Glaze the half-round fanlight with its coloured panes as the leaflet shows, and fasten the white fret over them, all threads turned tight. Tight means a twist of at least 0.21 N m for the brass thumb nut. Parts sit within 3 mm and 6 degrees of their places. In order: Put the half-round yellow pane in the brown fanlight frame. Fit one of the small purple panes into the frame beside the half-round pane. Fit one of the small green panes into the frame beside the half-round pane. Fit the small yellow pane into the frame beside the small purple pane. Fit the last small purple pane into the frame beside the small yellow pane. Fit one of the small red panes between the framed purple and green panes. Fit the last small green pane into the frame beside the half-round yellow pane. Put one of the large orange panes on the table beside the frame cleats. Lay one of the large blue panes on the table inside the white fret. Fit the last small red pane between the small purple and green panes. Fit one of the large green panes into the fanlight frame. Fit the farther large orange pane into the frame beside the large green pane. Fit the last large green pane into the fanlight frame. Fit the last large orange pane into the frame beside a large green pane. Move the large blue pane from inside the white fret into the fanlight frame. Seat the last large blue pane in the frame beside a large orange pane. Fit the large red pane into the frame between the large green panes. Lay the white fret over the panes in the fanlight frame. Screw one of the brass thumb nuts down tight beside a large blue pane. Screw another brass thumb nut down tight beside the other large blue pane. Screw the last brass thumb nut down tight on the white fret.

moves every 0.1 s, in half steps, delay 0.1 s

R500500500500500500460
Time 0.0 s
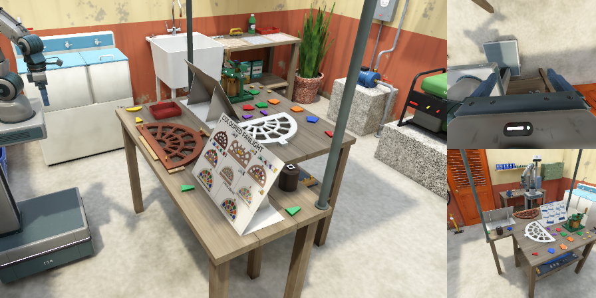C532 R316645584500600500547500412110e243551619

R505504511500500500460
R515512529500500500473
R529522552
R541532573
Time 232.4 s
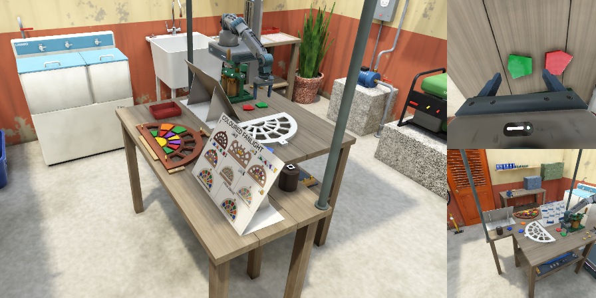C532 R567700732500600500410500457089e529608805

hold
hold
hold
hold
R502514501
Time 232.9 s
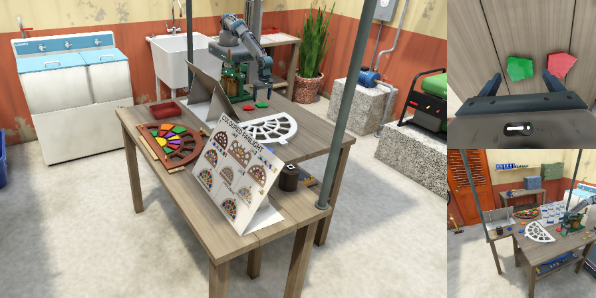C532 R567703732500600500410500457089e530611804

R505528503
R506538505
R502532501
R500526500
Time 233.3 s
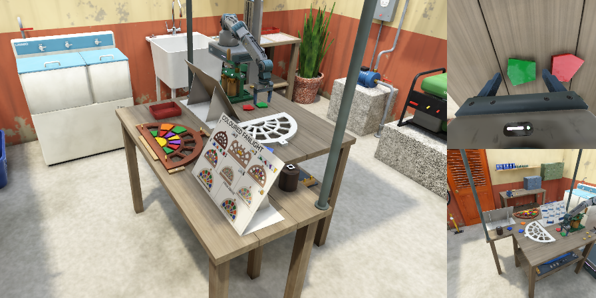C532 R568709732500600500410500457089e531616804

R500520500
hold
hold
hold
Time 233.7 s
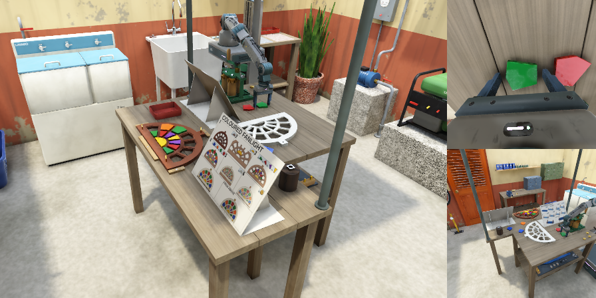C532 R568712732500600500410500457089e532618804

R500500500500502500466
hold
hold
R501500502
hold
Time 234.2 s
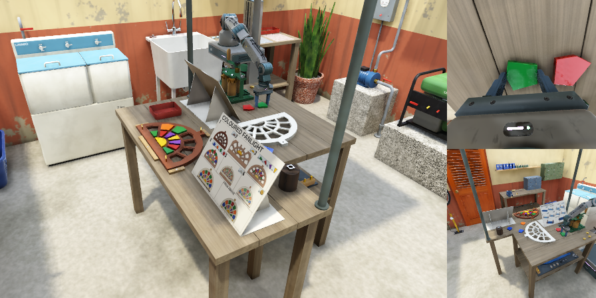C532 R568712732500600500409500457066e532618804

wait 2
R500478500
R500452500
R500416500
R499396502
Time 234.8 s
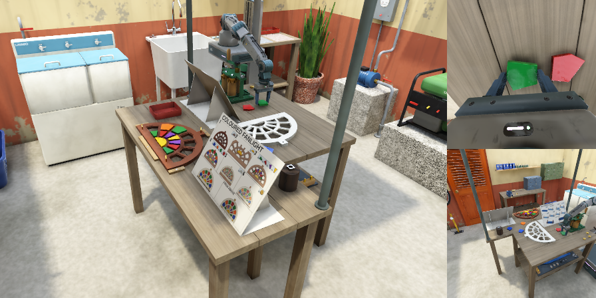C532 R568706732500600500410500457066e531614804

R498376501
R499370502
R501364502
R499366502
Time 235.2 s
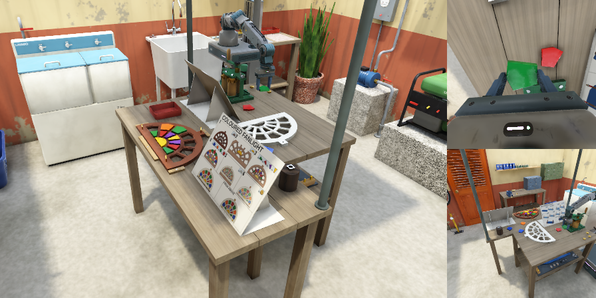C532 R568681732500600500410500457066e529598806

R489370505502504499500
R475378514502512499500e473434521
R453396525500524500500
R433418535500534500500
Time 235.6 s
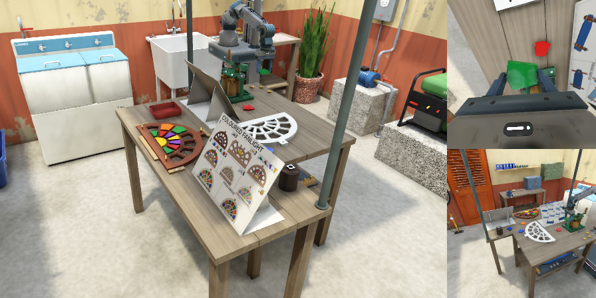C532 R564653734500600500406500465066e524580812

R417448542500542500500
R412472546500546500500
R410488547500550500500
R410496547502550499500
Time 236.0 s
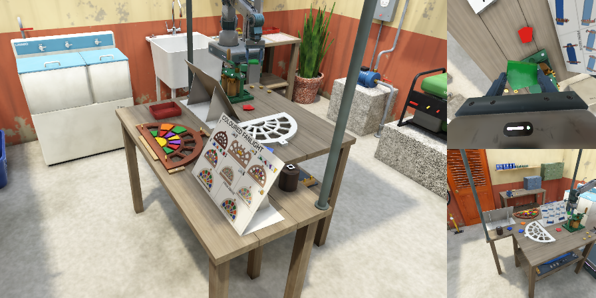C532 R549646742500600499400500491066e514567819

R414498545502552499500
R415500545500554500500
R418498546500554500500
R419498550500554500500
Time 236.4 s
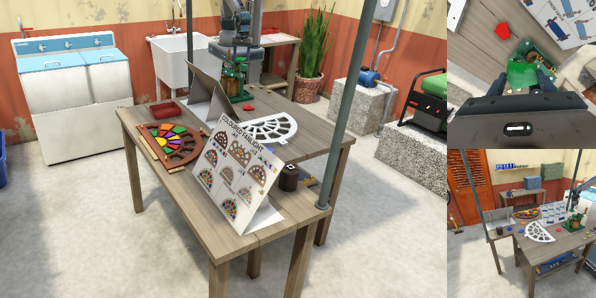C532 R529646753500600500406500533066e503554830

R424498551500556500500
R426498552500556500500
R429498555500556500500
R430500557500556500500
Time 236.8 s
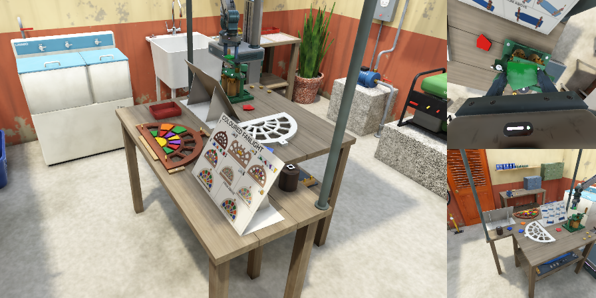C532 R514646763500600500426500567066e499546840

R431500561502556499500
R434498564502554499500
R435498566500554500500
R438498569500554500500
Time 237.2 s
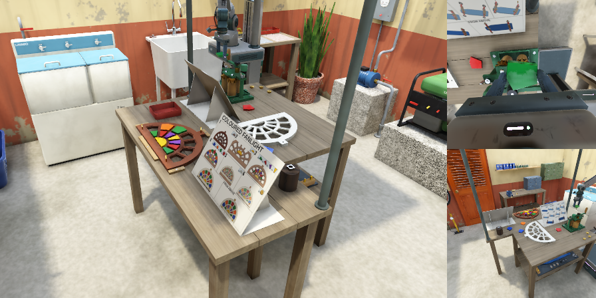C532 R500646776500600500457500590066e498539850

R439500573500554500500
R439500575500552500500
R441498579500552500500
R440498585502550499500
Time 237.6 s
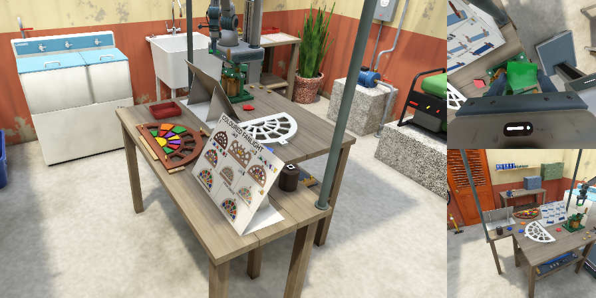C532 R488646791500600500494500600066e499534861

R441500587502546499500
R440504590500544500500
R438518590500538500500
R438536592500530500500
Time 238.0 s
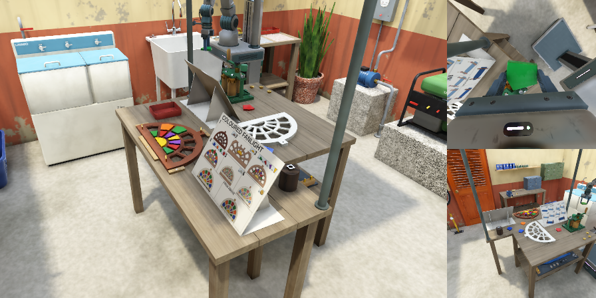C532 R476647809500600499525501597066e499530871

R446568577502518499500
R459596559
R476610532e439534445
R490608514e443542436
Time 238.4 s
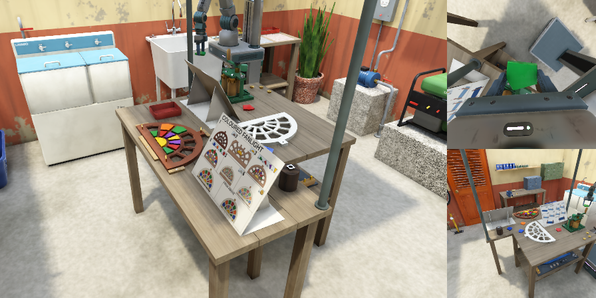C532 R467665822501600500533499595066e491533866

R497594503e453544437
R500576500e468538443
R500542500499500502500e482522468
Re494508487
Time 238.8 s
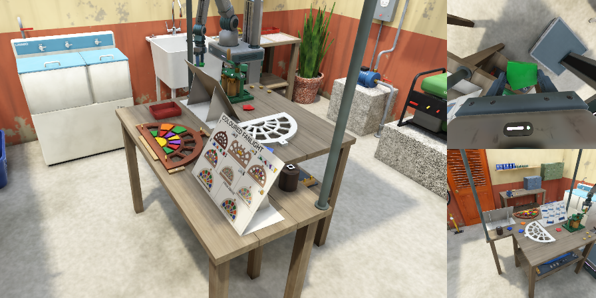C532 R467680822500600500533500595066e483541855

R501500502
hold
hold
B502500500
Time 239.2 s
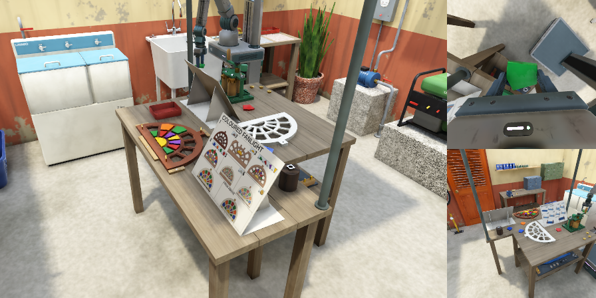C532 R467680822500600500533500595066e483541855

B507500500
B512500500
B518500500
B523500500
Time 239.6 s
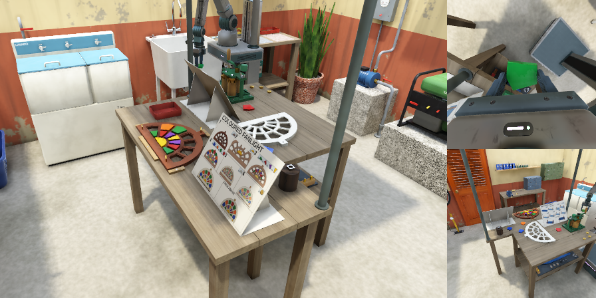C532 R464680821500600500533500595066e481541854

B528500500
B532500500
B537500501
B542500501
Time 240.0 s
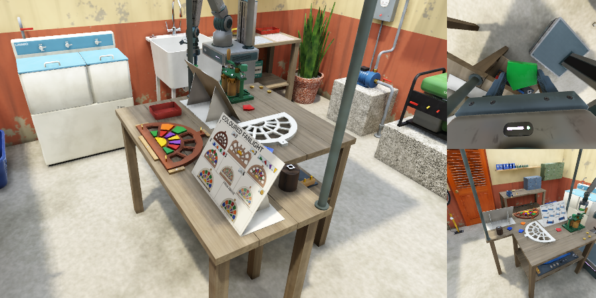C532 R452680814500600500532500595066e468541847

B547500501
B551500500
B555500501
B558500501
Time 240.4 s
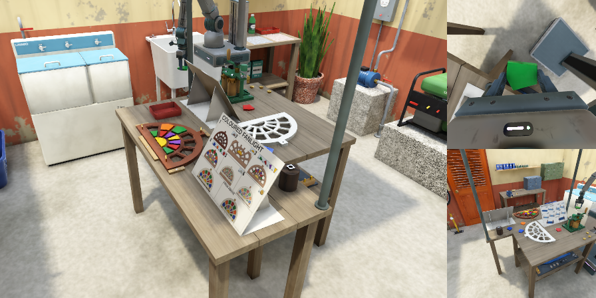C532 R435680804500600500532500595066e451541837

B562500501
B565500501
B569500501
B571500501
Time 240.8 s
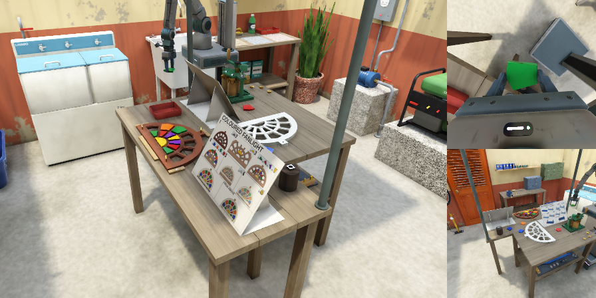C532 R412680791500600500532500595066e428541824

B573500500
B575500501
B577500501
B579500501
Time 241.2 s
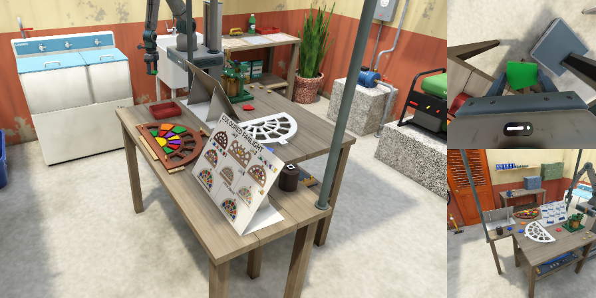C532 R386680776500600500532500595066e402541809

B579500501
B580500501
B580500501
B581500501
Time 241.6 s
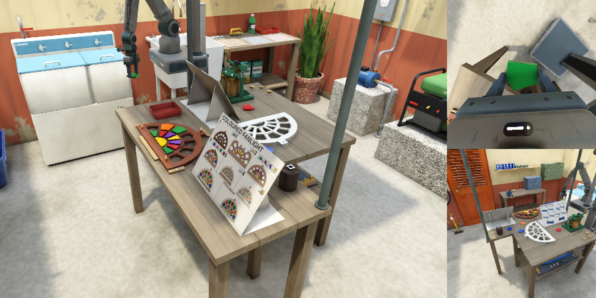C532 R358680760500600500532500595066e373541793

B580500501
B580500501
B578500501
B577500501
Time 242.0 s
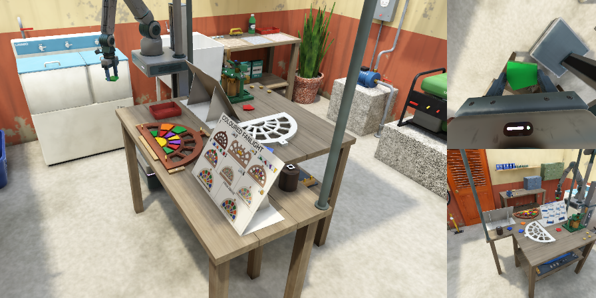C532 R329680744500600500531500595066e345541777

B575500501
B573500501
B571500501
B568500501
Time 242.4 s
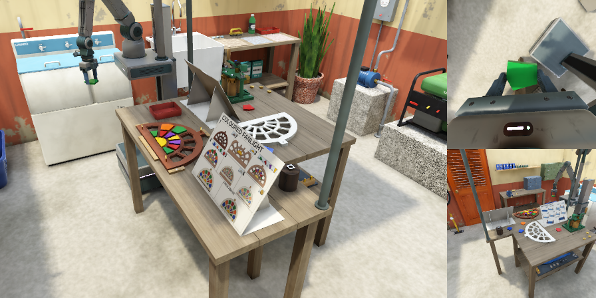C532 R304680729500600500531500595066e319541762

B565500501
B562500500
B558500500
B554500500
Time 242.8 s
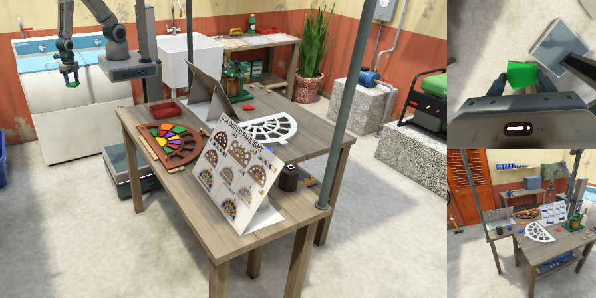C532 R281680716500600500531500595066e297541749

B550500501
B547500501
B542500501
B537500500
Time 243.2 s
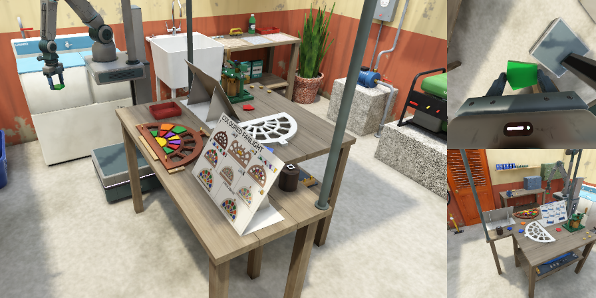C532 R265680707500600500531500595066e281541740

B532500500
B528500500
B523500500
B517500500
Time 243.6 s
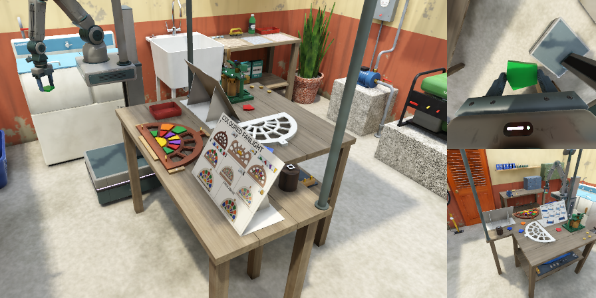C532 R255680701500600500531500595066e270541734

B512500500
B507500500
B504500502
B505500507
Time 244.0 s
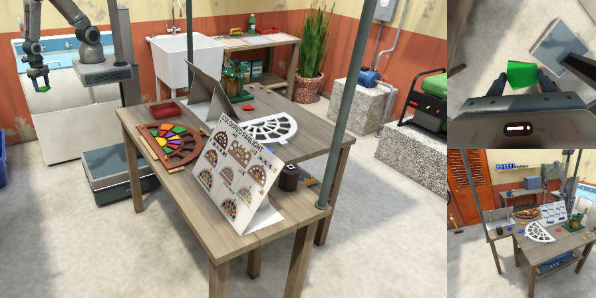C532 R252680699500600500531500595066e267541732

B511500517
B519500528
R499500498 B526501538
B533501547
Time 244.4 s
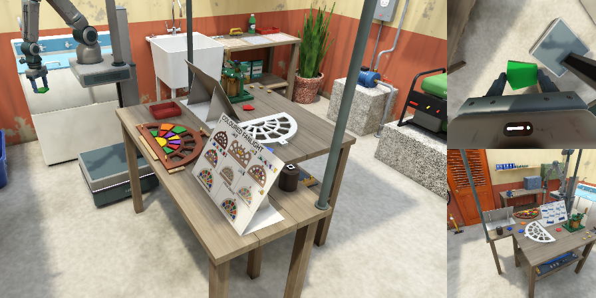C532 R252680692500600500524500597066e265541726

B538502556
R499500498 B544503562
B548503570
B552504574
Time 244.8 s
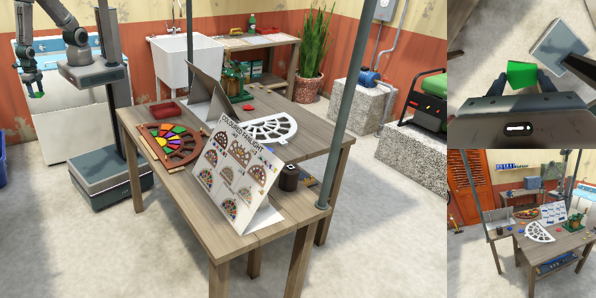C532 R254680676500600500510500600066e263541714

B556504579
R502498499500498500500 B559505583
B560505584
B561505587
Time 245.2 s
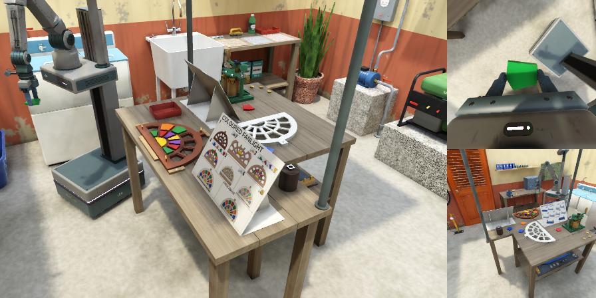C532 R263680649500600500483500599066e262541685

B561505586
B561505586
B559505583
B557505579
